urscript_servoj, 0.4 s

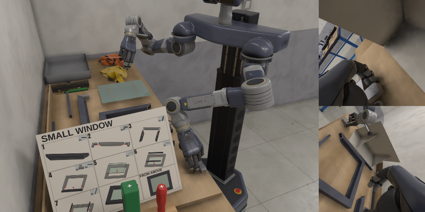R joints 89 78 -49 116 106 -82 -41, 398 -300 261, 43 -8 -90, 47 87 14, 42, tips 15 18 124, 23 75 125, 6 75 125, -10 40 66, -22 39 60. L joints 28 94 -109 88 70 -101 123, 492 232 35, -18 7 -98, -38 -92 0, 42, tips 15 -18 124, 24 -75 126, 6 -75 125, -10 -41 66, -21 -39 59. Torso joints 555. Base. Camera 1077 714 749, -57 -64 -51, -74 67 -1
servoj([1.5514, 1.3548, -0.8508, 2.0187, 1.8490, -1.4348, -0.7119]) # right
rq_move(143) # right
set_thumb([0.015, 0.018, 0.124]) # right
set_index([0.023, 0.075, 0.125]) # right
set_middle([0.006, 0.075, 0.125]) # right
set_ring([-0.010, 0.040, 0.066]) # right
set_little([-0.022, 0.039, 0.060]) # right
servoj([0.4956, 1.6365, -1.9068, 1.5303, 1.2279, -1.7609, 2.1542]) # left
rq_move(145) # left
set_thumb([0.015, -0.018, 0.124]) # left
set_index([0.024, -0.075, 0.126]) # left
set_middle([0.006, -0.075, 0.125]) # left
set_ring([-0.010, -0.041, 0.066]) # left
set_little([-0.021, -0.039, 0.059]) # left
set_torso([0.555])
set_base([0.000, 0.000, 0.0000])

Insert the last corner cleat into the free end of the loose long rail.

set_thumb([0.015, 0.019, 0.124]) # right
set_index([0.023, 0.076, 0.125]) # right
set_middle([0.006, 0.076, 0.125]) # right
set_little([-0.021, 0.039, 0.060]) # right
servoj([0.4976, 1.6375, -1.9058, 1.5321, 1.2284, -1.7601, 2.1544]) # left
rq_move(168) # left
set_thumb([0.015, -0.022, 0.124]) # left
set_index([0.024, -0.070, 0.126]) # left
set_middle([0.006, -0.070, 0.125]) # left
set_little([-0.021, -0.040, 0.059]) # left
set_base([0.000, 0.000, 0.0001])
